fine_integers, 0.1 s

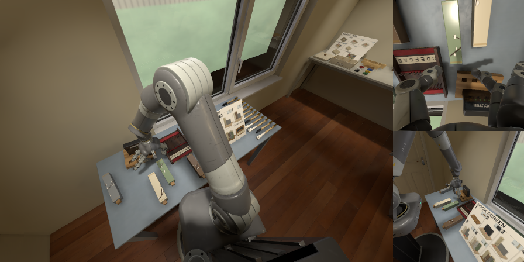R 455 288 141, 1 1 -100, -24 97 0, 68, tips 0 -51 176, 30 124 158, 0 41 178, -30 125 157. Base. Camera 13 138 872, 61 -16 -78, -25 -97 0
45499,28764,14149,-3749,31132,80,6799,0,-5056,17605,3034,12370,15794,0,4074,17768,-3034,12453,15707,0,0,0

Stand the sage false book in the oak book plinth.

44441,27494,12435,-5528,30984,5,6670,0,-4756,17605,3034,12570,15594,0,4474,17868,-3034,12453,15607,6,0,0
